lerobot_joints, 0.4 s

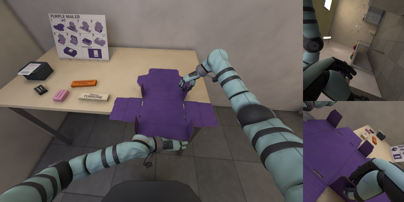R joints 65 31 -18 50 114 -113 -31, 609 -191 862, -9 1 -100, 9 100 0, 12, tips 13 27 105, 18 52 105, 4 50 105. L joints 33 22 -62 108 47 -31 -24, 339 -130 775, 35 -50 -79, 13 86 -49, 50, tips 13 -8 105, 18 -70 105, 4 -71 105. Torso joints 211. Base. Head 0 42. Camera 161 -1 1327, 62 0 -78, 0 -100 0
{"right_j1.pos": 64.9, "right_j2.pos": 30.5, "right_j3.pos": -17.5, "right_j4.pos": 49.9, "right_j5.pos": 113.5, "right_j6.pos": -113.1, "right_j7.pos": -31.1, "right_grip.pos": 14, "right_thumb_x.pos": 13.2, "right_thumb_y.pos": 27.1, "right_thumb_z.pos": 104.5, "right_index_x.pos": 17.5, "right_index_y.pos": 52.1, "right_index_z.pos": 105.0, "right_middle_x.pos": 3.7, "right_middle_y.pos": 50.5, "right_middle_z.pos": 105.4, "left_j1.pos": 32.6, "left_j2.pos": 22.3, "left_j3.pos": -61.5, "left_j4.pos": 107.9, "left_j5.pos": 46.5, "left_j6.pos": -31.4, "left_j7.pos": -24.0, "left_grip.pos": 62, "left_thumb_x.pos": 12.7, "left_thumb_y.pos": -8.3, "left_thumb_z.pos": 104.5, "left_index_x.pos": 17.7, "left_index_y.pos": -70.4, "left_index_z.pos": 105.1, "left_middle_x.pos": 3.5, "left_middle_y.pos": -71.0, "left_middle_z.pos": 105.3, "t1.pos": 211.5, "forward.pos": 0.0, "left.pos": 0.0, "turn_left.pos": 0.0, "pan.pos": -0.1, "tilt.pos": 42.0}

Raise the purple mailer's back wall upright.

{"right_j1.pos": 64.9, "right_j2.pos": 30.5, "right_j3.pos": -17.5, "right_j4.pos": 49.9, "right_j5.pos": 113.5, "right_j6.pos": -113.1, "right_j7.pos": -31.1, "right_grip.pos": 0, "right_thumb_x.pos": 12.6, "right_thumb_y.pos": 34.2, "right_thumb_z.pos": 104.6, "right_index_x.pos": 17.5, "right_index_y.pos": 45.7, "right_index_z.pos": 105.1, "right_middle_x.pos": 3.7, "right_middle_y.pos": 42.5, "right_middle_z.pos": 105.5, "left_j1.pos": 32.6, "left_j2.pos": 22.3, "left_j3.pos": -61.5, "left_j4.pos": 107.9, "left_j5.pos": 46.5, "left_j6.pos": -31.4, "left_j7.pos": -24.0, "left_grip.pos": 62, "left_thumb_x.pos": 12.9, "left_thumb_y.pos": -8.3, "left_thumb_z.pos": 104.5, "left_index_x.pos": 17.7, "left_index_y.pos": -70.6, "left_index_z.pos": 105.1, "left_middle_x.pos": 3.5, "left_middle_y.pos": -70.2, "left_middle_z.pos": 105.3, "t1.pos": 211.5, "forward.pos": -0.1, "left.pos": 0.0, "turn_left.pos": 0.0, "pan.pos": -0.3, "tilt.pos": 42.0}
